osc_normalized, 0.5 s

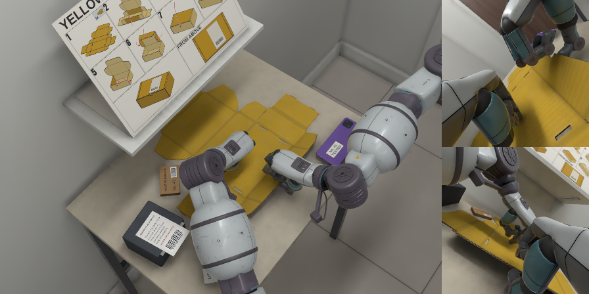R 737 76 36, 44 0 -90, 90 2 44, 5, tips 24 24 134, 30 44 90, 8 54 93. L 860 82 22, 31 -26 -92, 7 97 -25, 0, tips 29 -54 100, 27 -51 150, 8 -54 93. Base. Camera 324 661 1338, 38 -37 -85, -75 -66 -5

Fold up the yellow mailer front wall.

[0.132, -0.197, 0.114, 0.008, -0.282, -0.016, 0.95, 0.000, 0.000, 0.000, 0.000, 0.000, 0.000, 0.000, 0.000, 0.000, 0.000, 0.000, 0.000, 0.000, 0.000, 0.000, 1.00, 0.000, 0.000, 0.000, -0.008, -0.011, 0.006, 0.000, 0.000, 0.000, 0.000, 0.000, 0.000]
